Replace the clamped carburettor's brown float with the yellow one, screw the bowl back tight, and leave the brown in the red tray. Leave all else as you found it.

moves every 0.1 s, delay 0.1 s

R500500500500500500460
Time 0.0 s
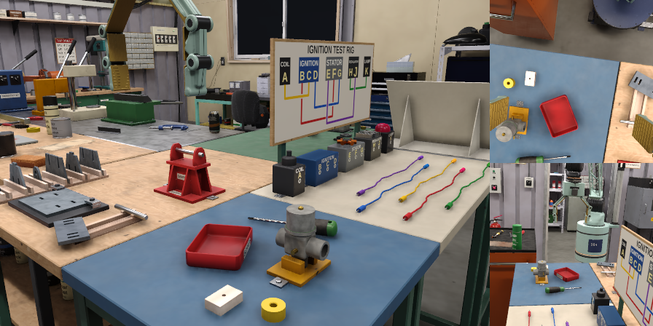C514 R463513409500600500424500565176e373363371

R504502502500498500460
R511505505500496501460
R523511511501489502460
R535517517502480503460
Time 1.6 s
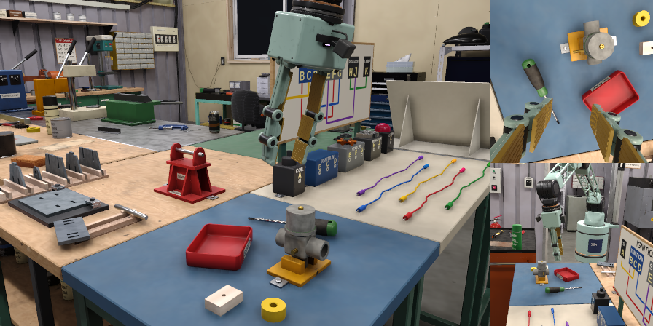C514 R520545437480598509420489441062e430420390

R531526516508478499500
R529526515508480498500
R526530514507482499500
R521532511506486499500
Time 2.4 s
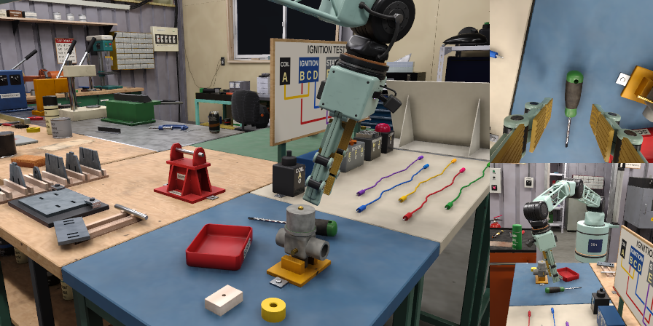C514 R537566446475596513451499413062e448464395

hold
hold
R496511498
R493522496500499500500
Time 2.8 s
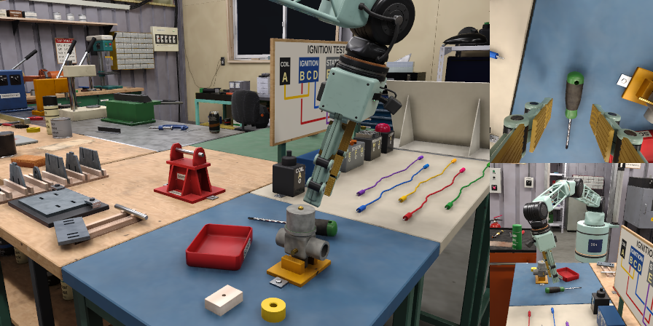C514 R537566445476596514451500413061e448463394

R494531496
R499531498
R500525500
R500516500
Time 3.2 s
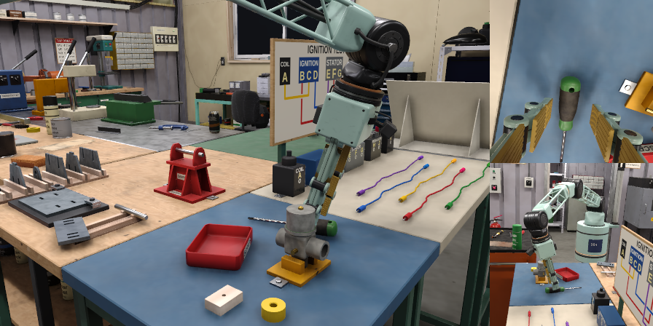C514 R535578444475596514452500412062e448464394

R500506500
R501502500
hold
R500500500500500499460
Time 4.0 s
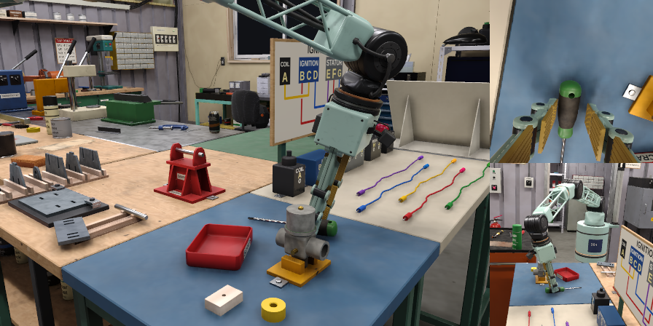C514 R535580444476596514452500412033e449465394

R499500500500500500467
hold
R500500500
hold
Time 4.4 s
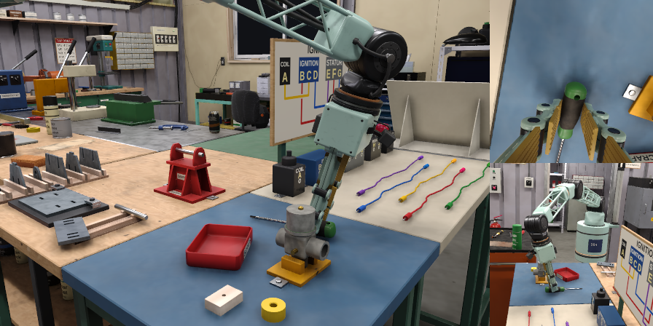C514 R535580444476596514452500412032e449465394

hold
R500500500500500500518
hold
hold
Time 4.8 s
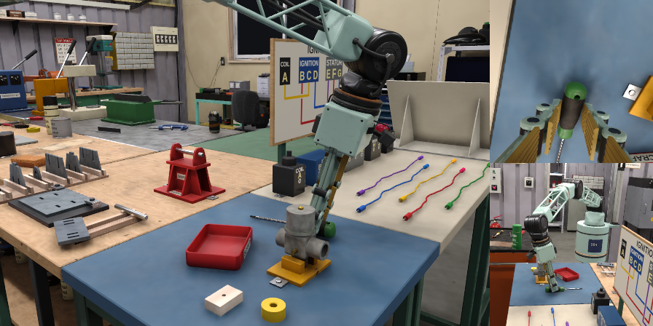C514 R535580444476596514452501412039e449465394

hold
hold
hold
R501501500500504500500
R502502499500508500500
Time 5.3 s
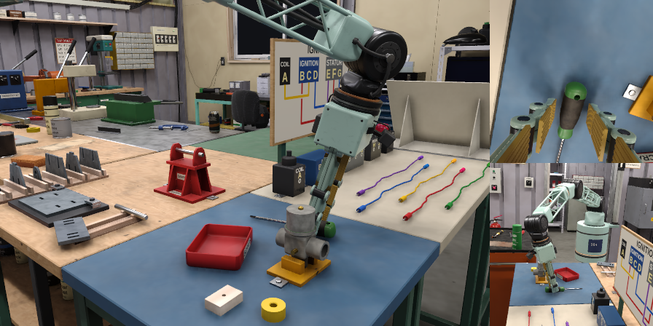C514 R535581444476596514450500413050e449465394

R502504499500507500500
R501506499
R500506500500501500500
hold
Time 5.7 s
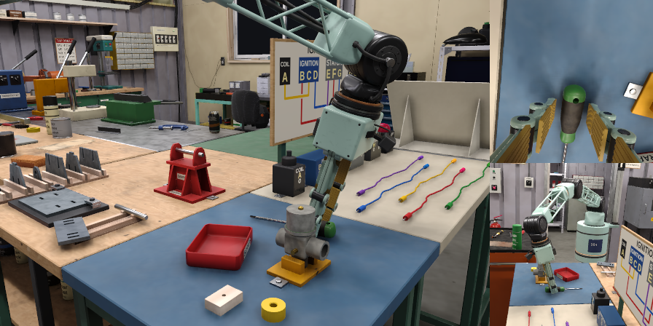C514 R536582444477596515445500417050e449464393

hold
R500499499500500500460
R500500499500500500460
R500500500500500500460
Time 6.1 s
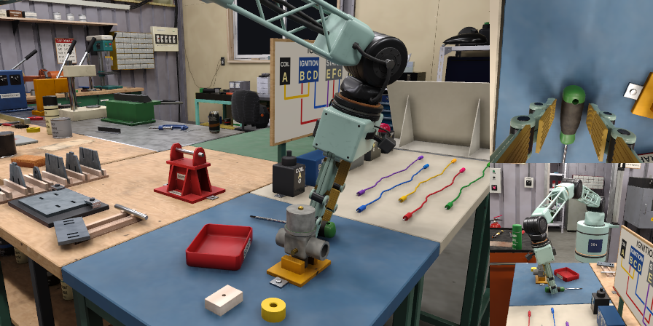C514 R535582444477596516444500417049e449464393

R500500500500500500460
R500500500500500500467
hold
hold
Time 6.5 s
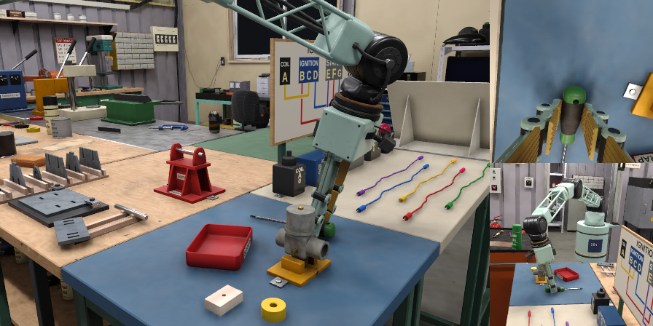C514 R536582444477596516444500417032e449464393

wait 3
R500494500
R500486500499500500500
R500476496496501498500
R500469491492502496500
R500460485487503492500
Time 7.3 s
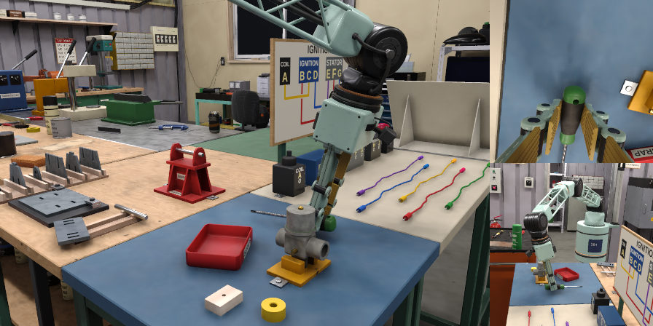C514 R536578443478597514444499417032e448461393

R500453480483504489500
R497449478480505487500
R496446477478506486500
R494446478477506485500
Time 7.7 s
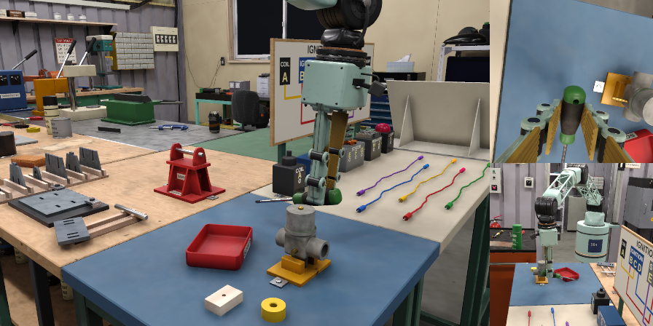C514 R536560436492600496438492422032e438439397

R493446478476507483500
R490446479474507481500
R488446480473507480500
R485448481472507477500
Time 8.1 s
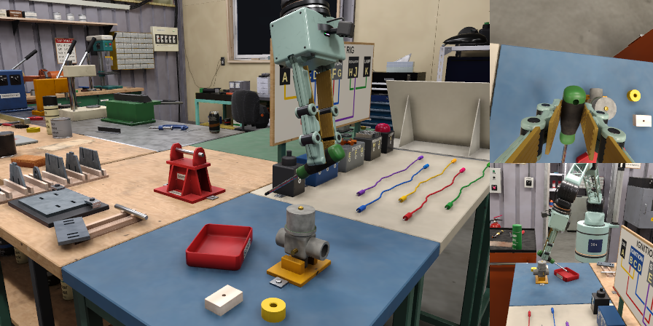C514 R533539426513594467429486431032e423418404

R482451482471508475500
R478457484470507473500
R478465486471506473500
R482476486475505476500
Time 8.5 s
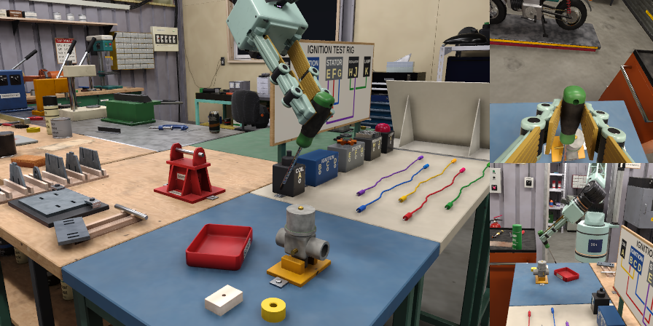C514 R525519419537567436418490443032e408407414

R486486486480504480500
R493499489487504487500
R497508493493502494500
R500512497
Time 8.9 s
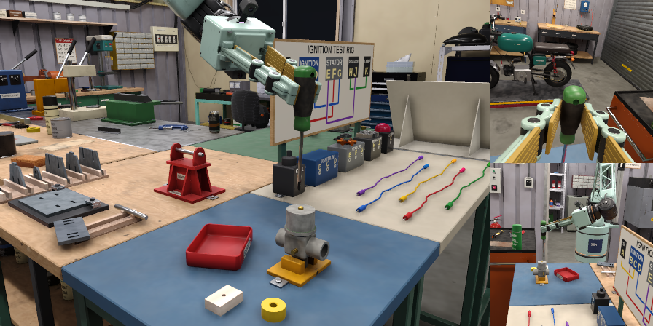C514 R519513413549536420415500448032e405411423

R500511499499501500500
R500507500
R500503500
hold
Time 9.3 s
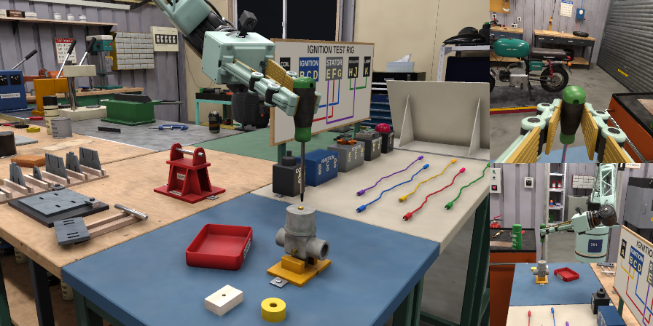C514 R519517412548533418414500450032e407415425

hold
R499503500
R498506500
R499508500
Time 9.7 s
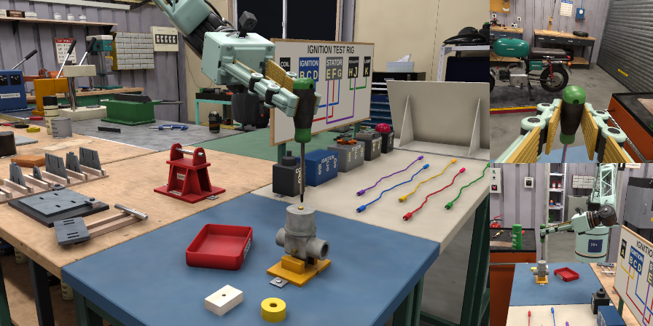C514 R519518412548533419414500449032e407415424

R499507501
R500505501
R500503500
hold
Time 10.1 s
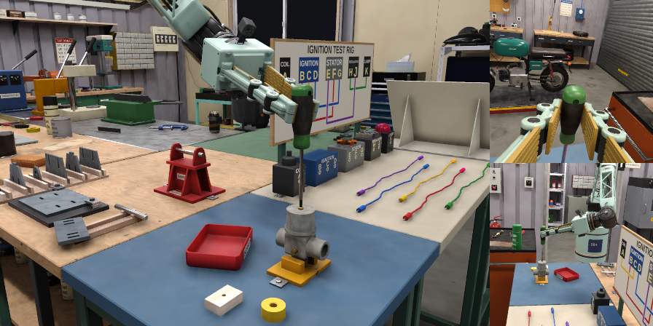C514 R519520412548533419414500449032e407416425

hold
R500502499500494500500
R499502499500489500500
R498502497501484500500
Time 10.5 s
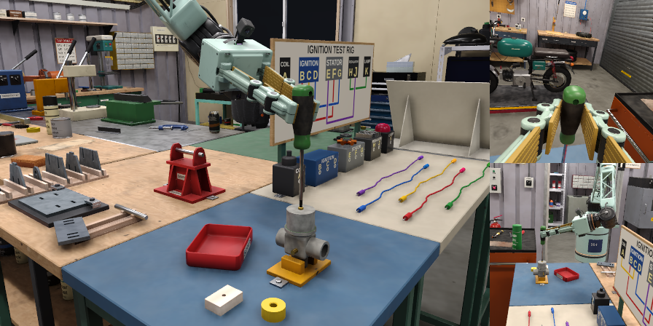C514 R519520412552532421417500445032e407415425

R499502497501483501500
R499502497501483502500
R499502497500483503500
R500502497500484503500
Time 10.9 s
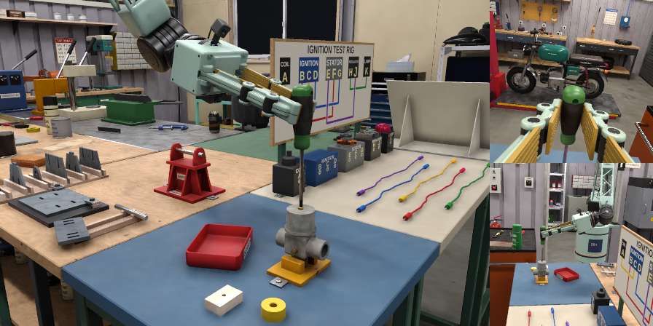C514 R518520411573531439435502424032e400403419

R499502496500484503500
R500502497500483503500
R499502496499482502500
R500502496499481502500
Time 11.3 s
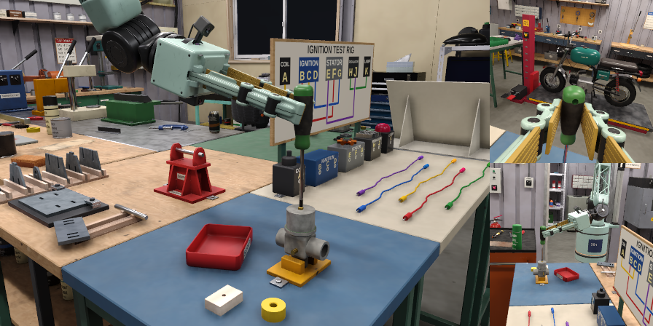C514 R518520411586531459457502410032e396393411

R500502495499483503500
R501502496499482503500
R500502496499481502500
R500502495499481502500
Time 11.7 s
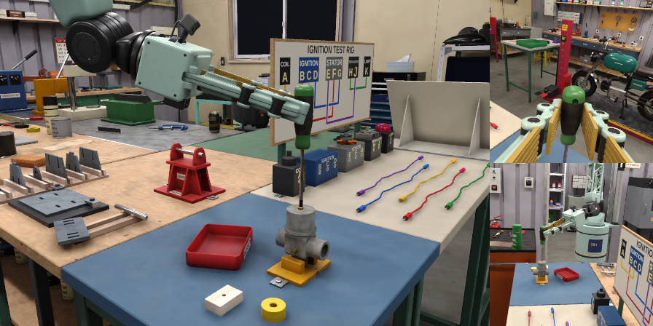C514 R517520410593531483482501402032e395387400

R501502495499481502500
R501502496499483502500
R500503497499485502500
R500503498499491502500
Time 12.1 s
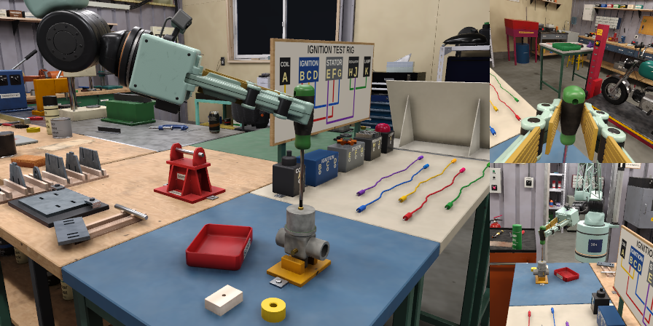C514 R517520408594531510510502401032e399383383

R501503498498497502500
hold
hold
R500497499
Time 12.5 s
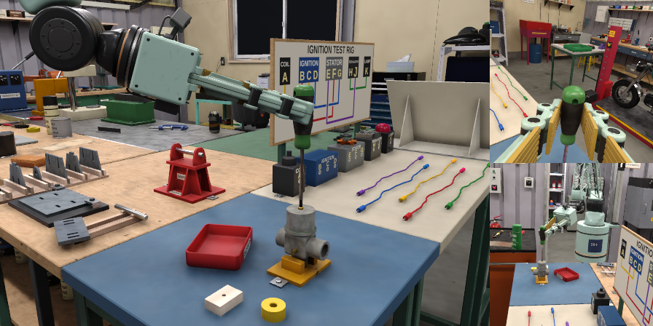C514 R517520408594532513513501401032e399383382

R500492500
R500487504498502502500
R499487512497504502500
R501494522496508504500
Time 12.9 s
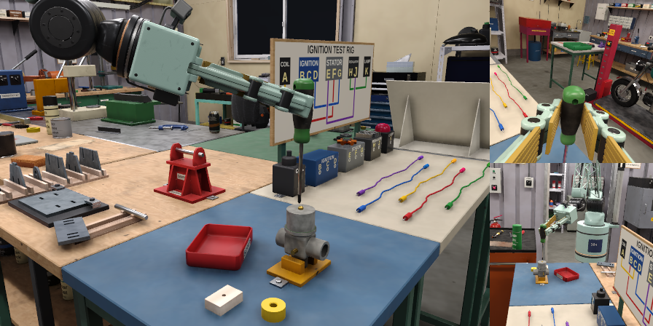C514 R517517409593534511512499401032e396380381

R501500530495511505500
R502504534495512507500
R503507534495512507500
R504508531496511509500
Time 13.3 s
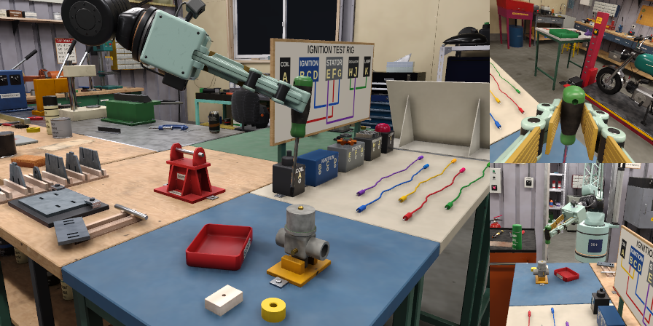C514 R518517421591542496498493400032e390380392

R506509528498510509500
R507510525500509510500
R508511522501508511500
R509512519502508512500
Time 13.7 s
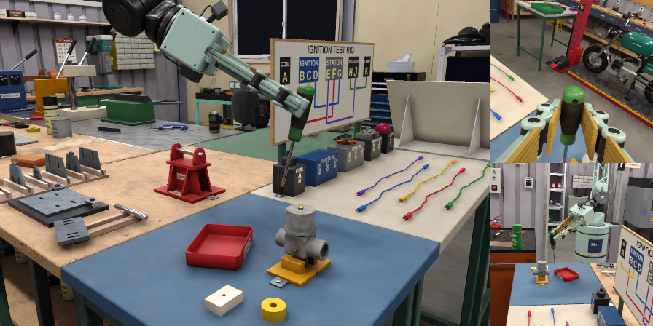C514 R521522433581555480483488402032e390386405

R510513516504508512500
R511515515505507513500
R511516512506506514500
R512518509507506514500
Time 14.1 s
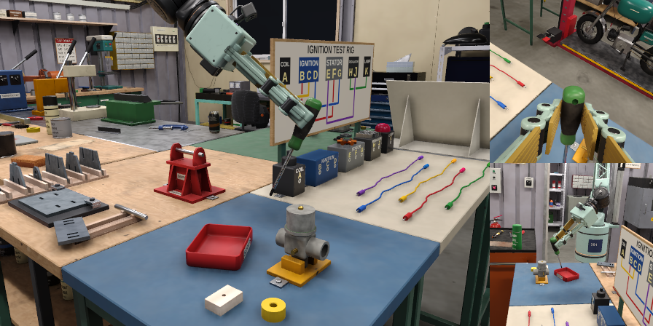C514 R525527439568568474475489404032e394390408

R513519507508506515500
R513522505509506515500
R512524504509506516500
R512526502510506516500
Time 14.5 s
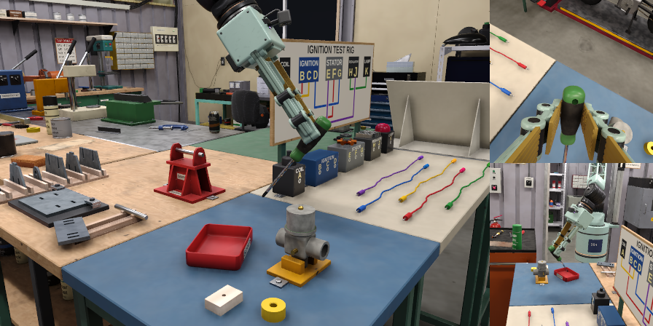C514 R529535442549584476467493406032e403399408

R511529502511506517500
R510530500511506517500
R509531499511505516500
R508534499511505517500
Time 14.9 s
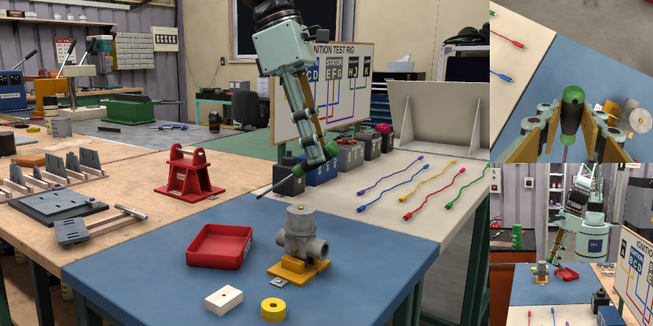C514 R534546443526595485460496408032e417412406

R506534498511505517500
R506536499511505517500
R504538499511505517500
R502539499511506517500
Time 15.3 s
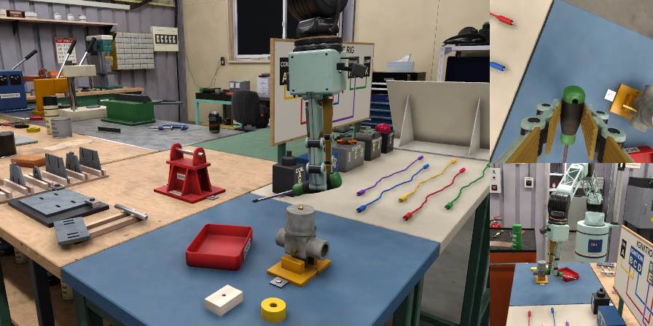C514 R537561444499600499454499411032e436437400

R499540500511505517500
R498538501509504514500
R498534501507503511500
R498527500504502506500
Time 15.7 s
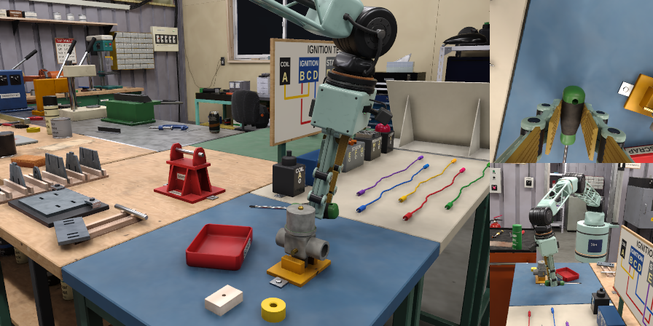C514 R536575445481598511450500414032e445456396

R499520499502501503500
R499511499
R500506499
R499502499
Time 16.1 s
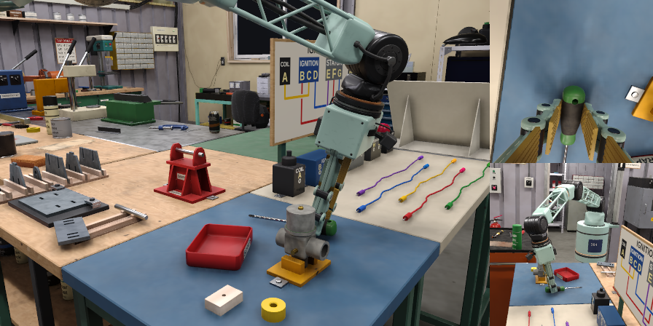C514 R536582444477596514449500414032e449467394

R500501500
hold
hold
R500500500500500500524
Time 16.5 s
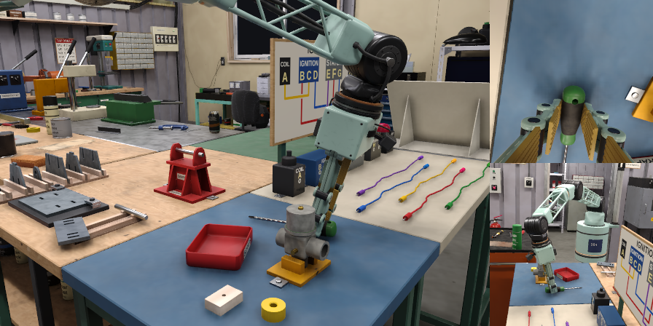C514 R536582444477596514449500414032e449467395

hold
hold
hold
hold
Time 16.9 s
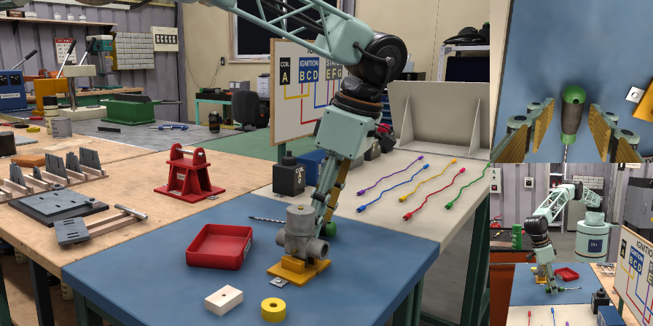C514 R536582444477596514449500414056e449467395

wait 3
R500492500
R499483500500502500500
R499472498498508500500
R499467496495517501474
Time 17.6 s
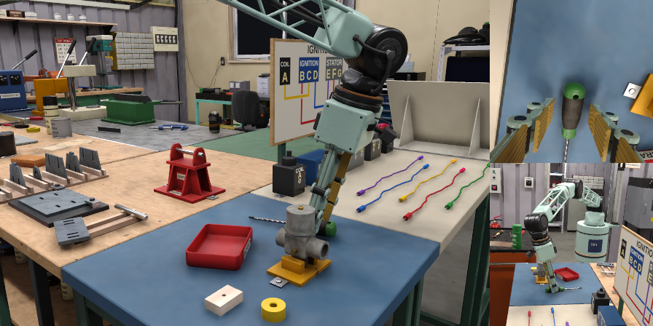C514 R536576444478597514445499417056e448462394

R498468494493526502500
R496472491491533502500
R495476488490537502500
R494478486490538502500
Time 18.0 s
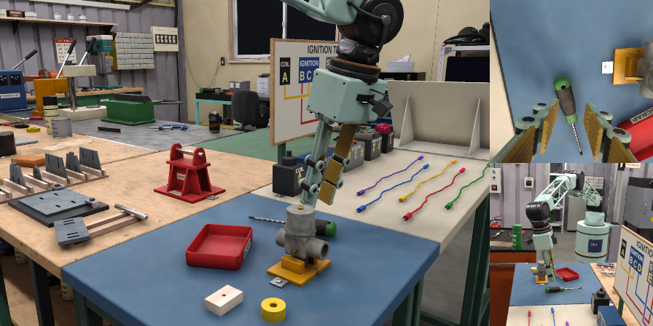C514 R535566441481597512418491443035e445452393

R494479485491537501500
R493479484492537501500
R493479484492537501500
R493481483492538501500
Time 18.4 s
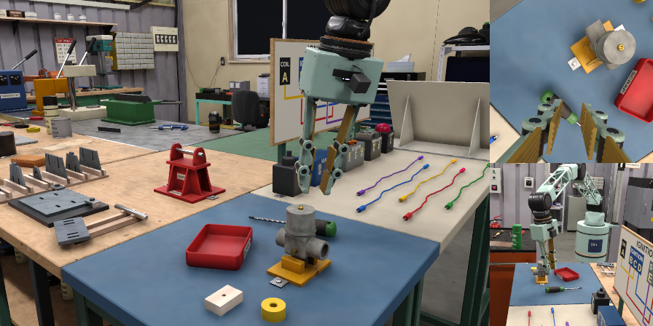C514 R532557435486598510401486494030e440437390

R493482482492538500500
R493481481493538500500
R492483480493538500500
R491484479494538500500
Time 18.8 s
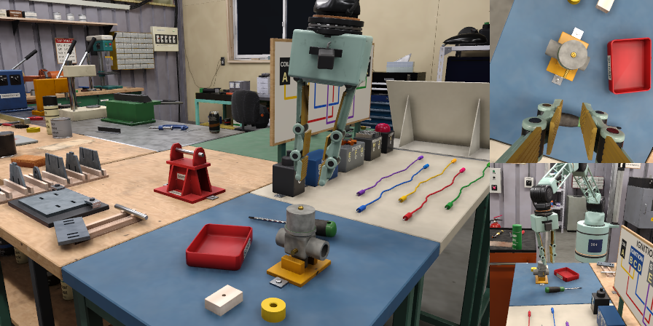C514 R529550428490599507413488548030e434424387

R491485480494537499500
R491486479495538499500
R491490478495538499500
R491493477496538499500
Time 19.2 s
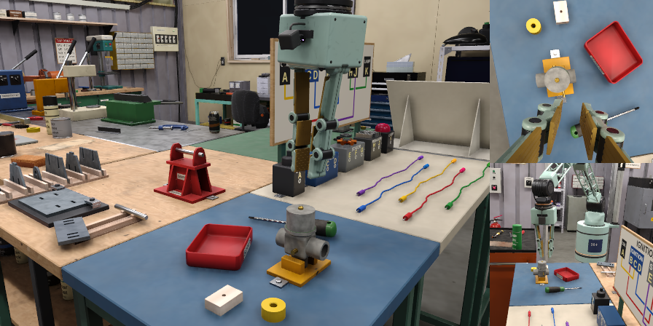C514 R525544418496600504457495590030e426411382

R490500477496538499500
R491508479496537499500
R494518484497531499500
R497524492498523499500
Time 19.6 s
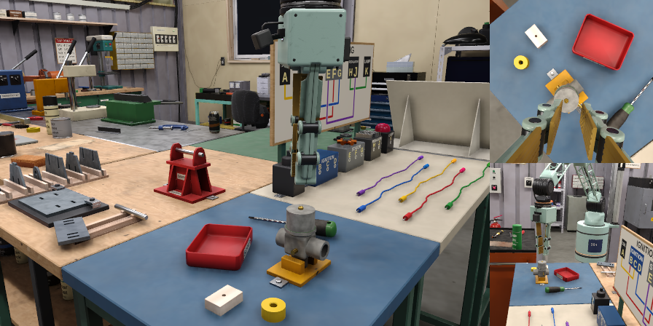C514 R522545410499600501502499600030e423406379

R499522497499512499500
R499516499
R500506500499500500500
hold
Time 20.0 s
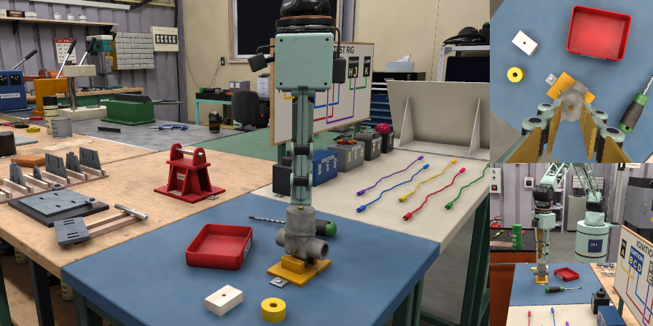C514 R521553409500600501517499599030e425407379

hold
hold
R499505500500501500485
R499510500
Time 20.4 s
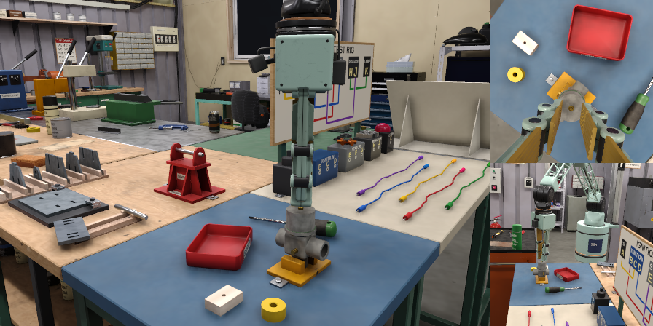C514 R522553409500600500517500599030e425408379

R499511500
R500508500
hold
hold
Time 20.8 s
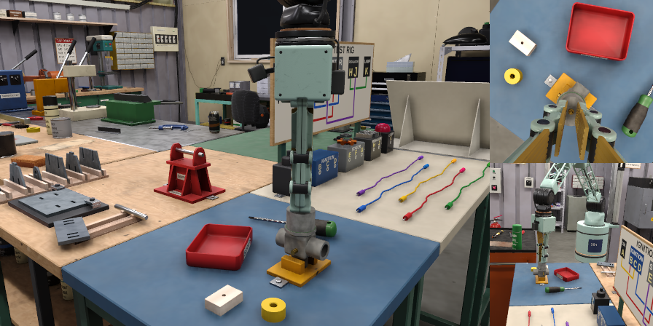C514 R521557409500600500518500598015e426409380

hold
R500502500500500500493
hold
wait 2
R500501500500500500497
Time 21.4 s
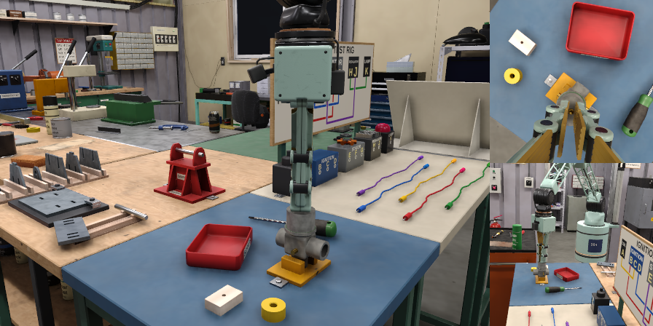C514 R521557409500600500518500598008e426409379

hold
hold
R500501500500483500500
R500501500500466500500
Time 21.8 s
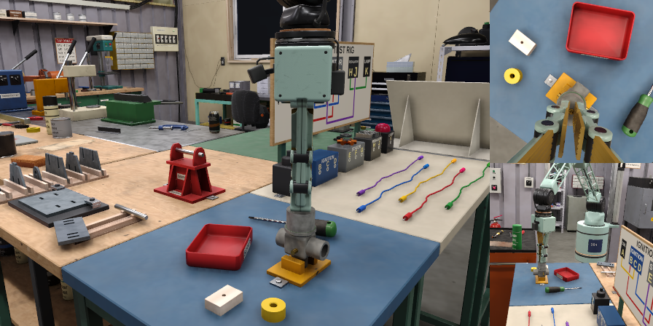C514 R521557409500600500518500598007e426409379

R500500500500457500500
R500500500500456500500
R500500500500456500500
R500499500500457500500
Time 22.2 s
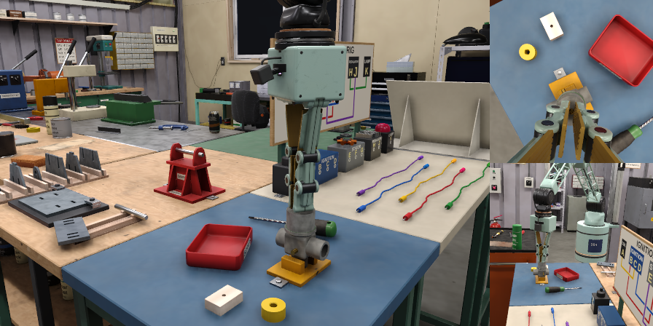C514 R521557409500600500458500591007e426409379

R500499500500457500500
R500499500500457500500
R500499500500457500500
R500499500500457500500
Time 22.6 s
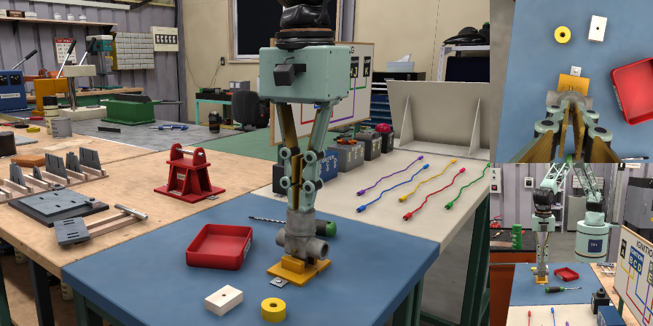C514 R521557409500600500413500550007e426409379

R500499500500457500500
R500499500500457500500
R500499500500457500500
R500499500500457500500
